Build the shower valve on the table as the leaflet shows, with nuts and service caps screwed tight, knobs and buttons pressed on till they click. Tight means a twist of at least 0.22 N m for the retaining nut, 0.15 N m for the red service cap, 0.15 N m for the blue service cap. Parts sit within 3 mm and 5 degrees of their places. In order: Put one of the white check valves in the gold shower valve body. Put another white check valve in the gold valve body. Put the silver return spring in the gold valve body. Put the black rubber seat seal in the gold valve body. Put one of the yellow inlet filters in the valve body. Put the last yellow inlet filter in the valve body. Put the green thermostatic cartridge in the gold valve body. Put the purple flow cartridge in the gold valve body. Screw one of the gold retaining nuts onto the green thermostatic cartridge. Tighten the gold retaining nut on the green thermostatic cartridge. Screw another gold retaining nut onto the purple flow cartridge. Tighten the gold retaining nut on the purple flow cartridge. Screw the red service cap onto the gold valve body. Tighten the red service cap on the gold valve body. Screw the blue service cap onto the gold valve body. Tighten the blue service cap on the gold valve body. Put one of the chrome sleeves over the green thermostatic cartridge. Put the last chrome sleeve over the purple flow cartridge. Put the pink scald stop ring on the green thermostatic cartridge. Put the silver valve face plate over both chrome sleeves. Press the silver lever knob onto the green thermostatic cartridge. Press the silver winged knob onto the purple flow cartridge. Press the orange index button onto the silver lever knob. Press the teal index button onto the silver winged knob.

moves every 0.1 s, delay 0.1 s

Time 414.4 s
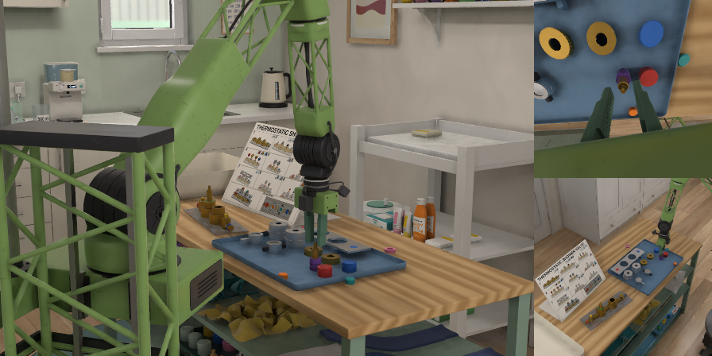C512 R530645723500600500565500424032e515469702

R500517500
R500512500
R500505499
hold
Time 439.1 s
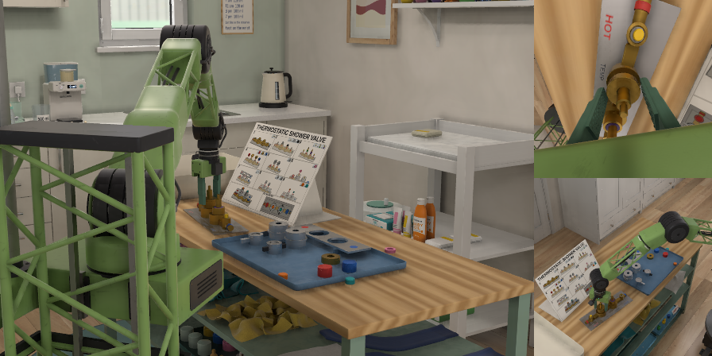C512 R453647857500600500551500586054e448521760

R500500500500460500500
R500500500500460500500
R500500500500460500500
R500500500500460500500
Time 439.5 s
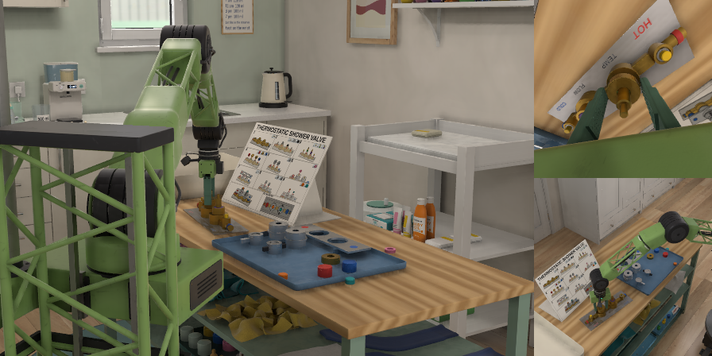C512 R453647857500600500492500600054e448521760

R500500500500460500500
R500500500500460500500
R500500500500460500500
R499500500501459500500
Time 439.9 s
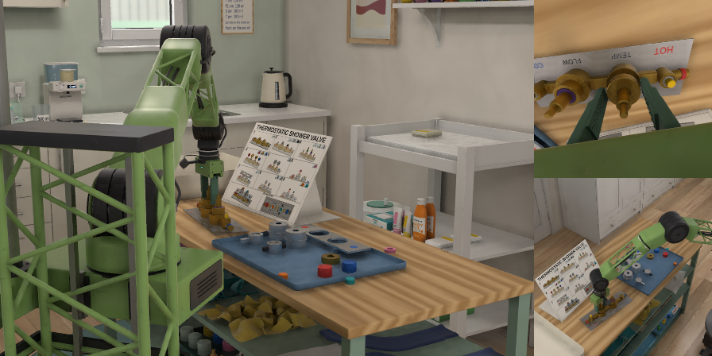C512 R453647857500600500437500578054e448521760

R499500500501459500500
R500500500500460500500
R501500500500463500500
R500500500500477500500
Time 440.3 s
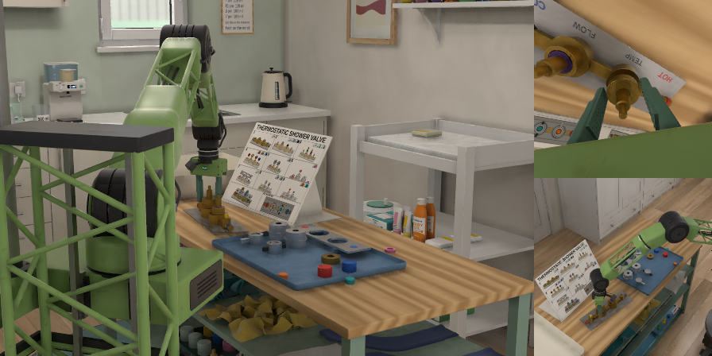C512 R453647857500600500404500529054e448521760

R500499500500492500500
hold
R500501500500500500483
hold
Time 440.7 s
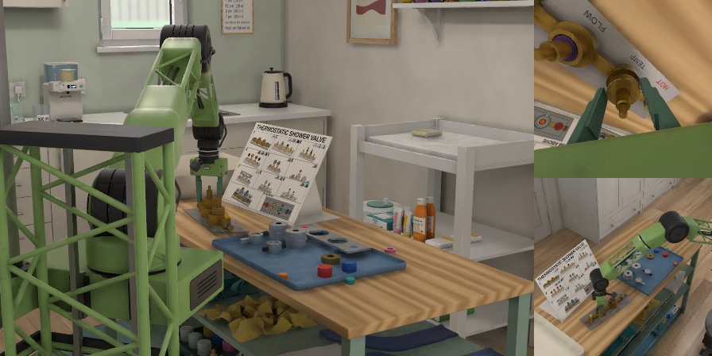C512 R453647857500600500402500522053e448521760

hold
hold
hold
hold
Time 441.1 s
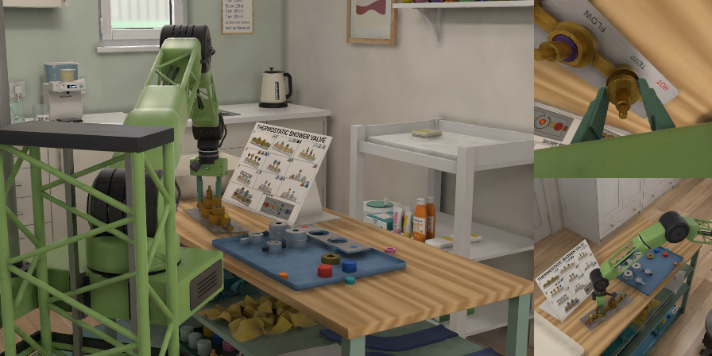C512 R453647857500600500402500522048e448521760

R500500500500503500500
R500500500500517500500
R500500500500533500500
R500500500500540500500
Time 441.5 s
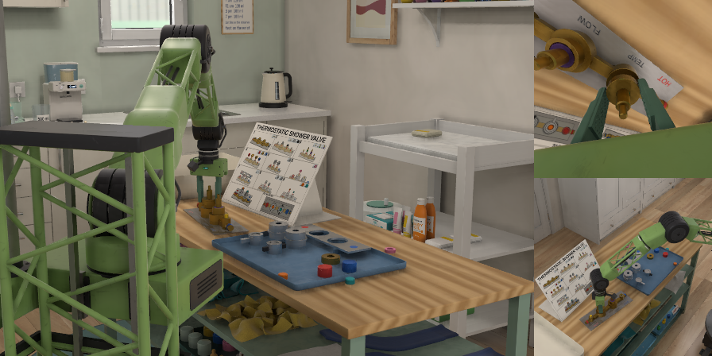C512 R453647857500600500411500545047e448521760

R500500500500542500500
R500500500500542500500
R500500500500541500500
R500500500500541500500
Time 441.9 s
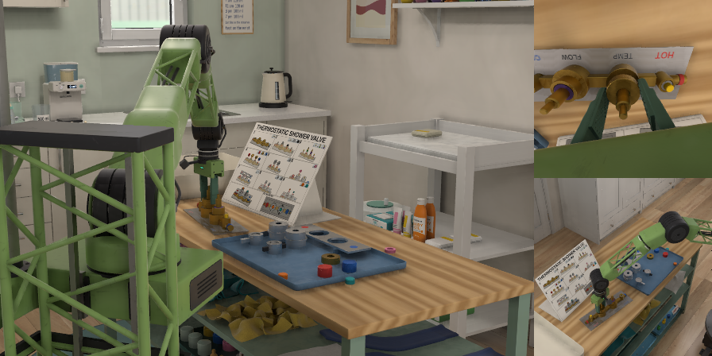C512 R453647857500600500454500589047e448521760

R500500500500542500500
R501500499500542500500
R501500499500541500500
R501500499500541500500
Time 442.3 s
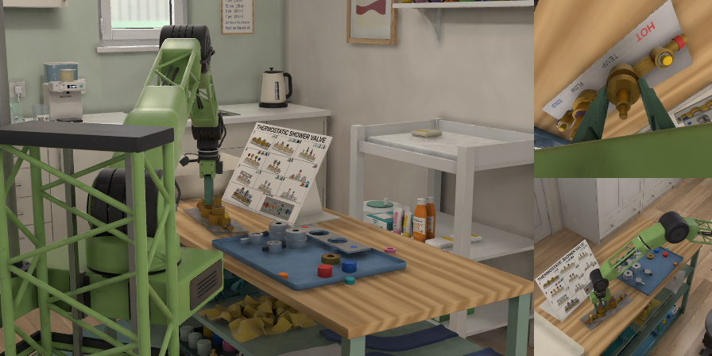C512 R453647857500600500515500599047e448521760

R500500499500541500500
R500500499500542500500
R501500499500542500500
R501500498500541500500
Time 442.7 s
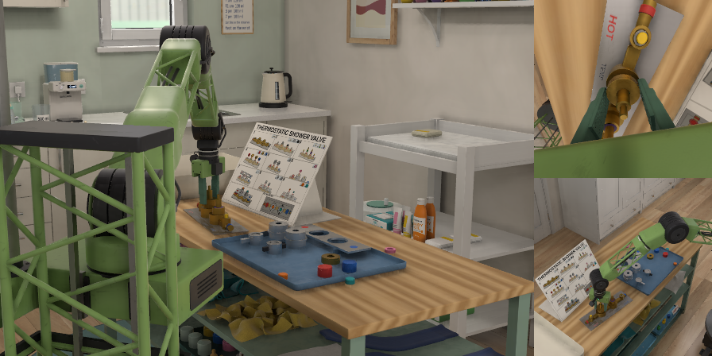C512 R453647857500600500570500571047e448522760

R501500498500541500500
R500500498500542500500
R500500498500542500500
R500500498500541500500
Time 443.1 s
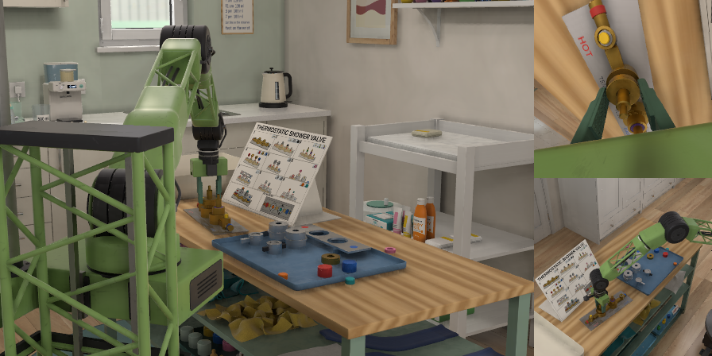C512 R453647857500600501599500517047e448521760

R500500498499541500500
R500500498499541500500
R500500498500542500500
R500500498500542500500
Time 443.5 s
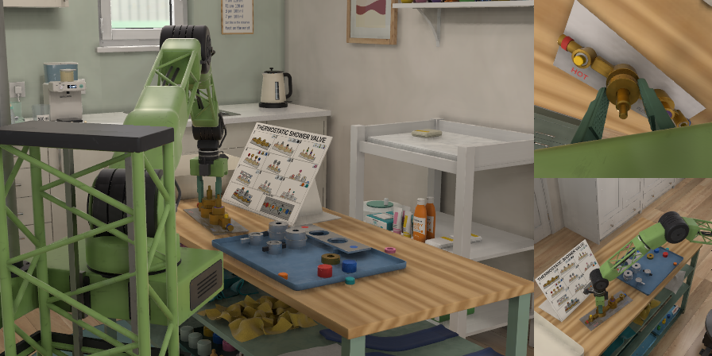C512 R453647857500600501590500456047e448521760

R499500498500541501500
R499500499499541501500
R500500499499541501500
R500500499500542500500
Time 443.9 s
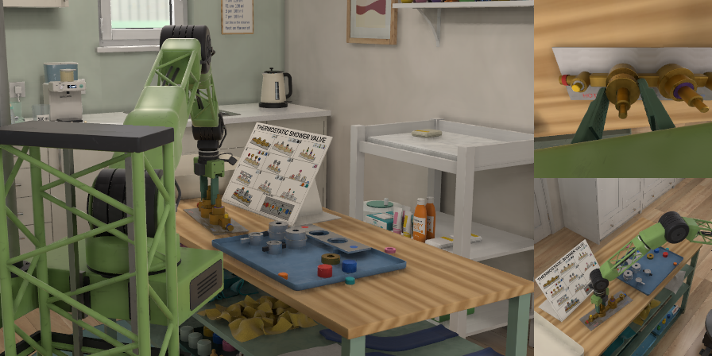C512 R453648857500600500547500412047e448521760

R500500499500542500500
R500500499500541500500
R500500499500541500500
R500500499500541500500
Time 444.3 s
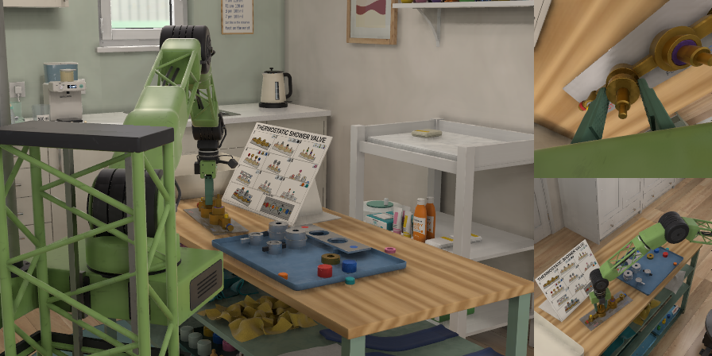C512 R453648857500600500487500401047e448521760

R500500499500541500500
R500500499500542500500
R500500499500542500500
R500500499500541500500
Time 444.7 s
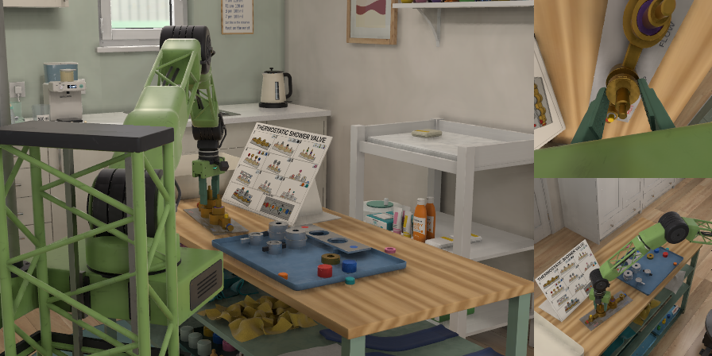C512 R453648857500600500431500427047e448522760

R500500499500541500500
R500500499500542500500
R500500499500539500500
R500500499500524500500
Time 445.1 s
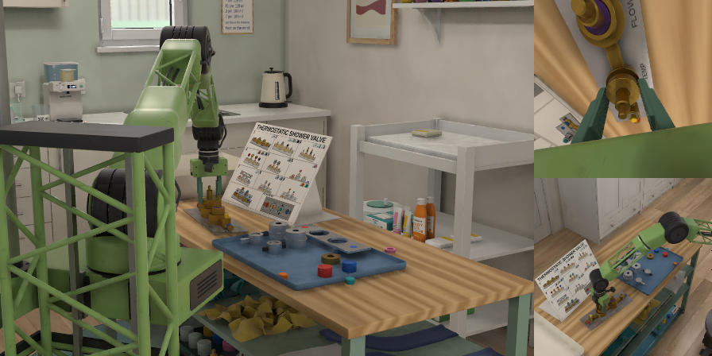C512 R453648857500600500402500480047e448522760

hold
hold
hold
R500500499500500500510
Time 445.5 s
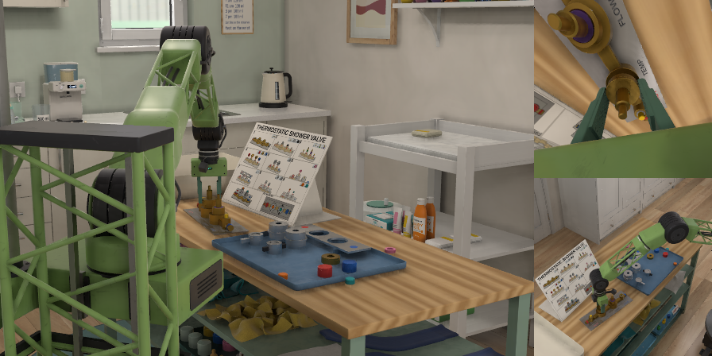C512 R453648857500600500401500487047e448522760

R500500499500500500507
hold
hold
R500500500500490500500
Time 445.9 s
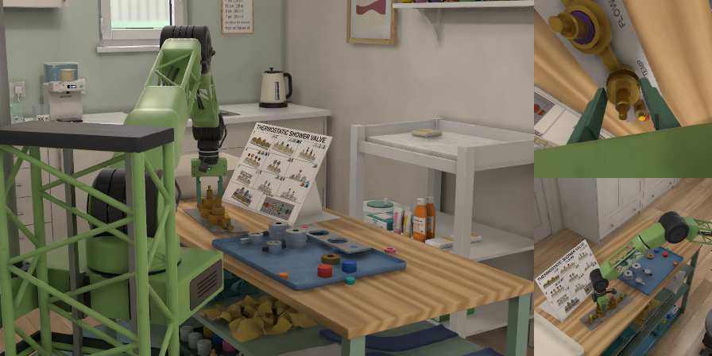C512 R453648857500600500401500487054e448521760

R500500500500474500500
R500500500500464500500
R499500500500460500500
R500500500500459500500
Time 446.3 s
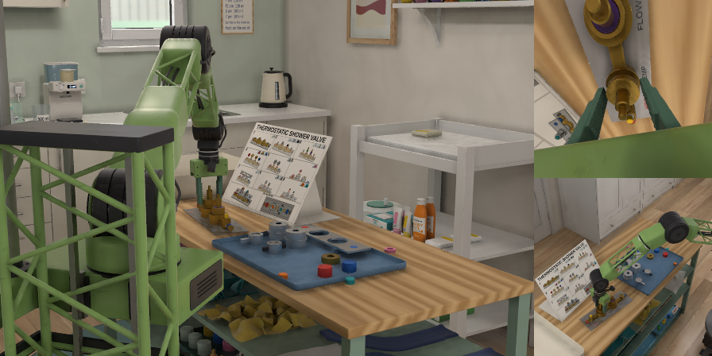C512 R453648857500600500418500443054e448521760

R500500500500460500500
R500500500500460500500
R500500500500460500500
R500500500500460500500
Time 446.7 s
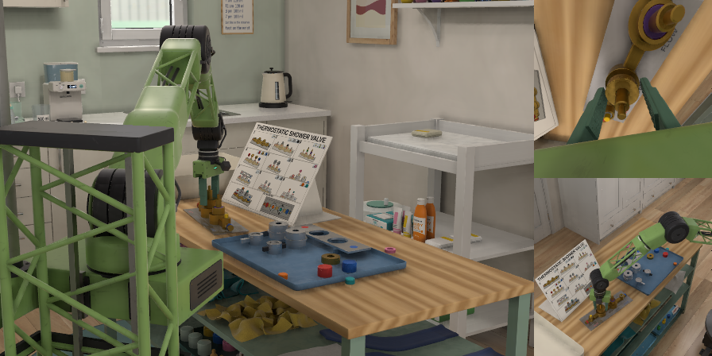C512 R453648857500600500465500406054e448521760

R500500500500460500500
R500500500500459500500
R500500500500459500500
R500500500500460500500
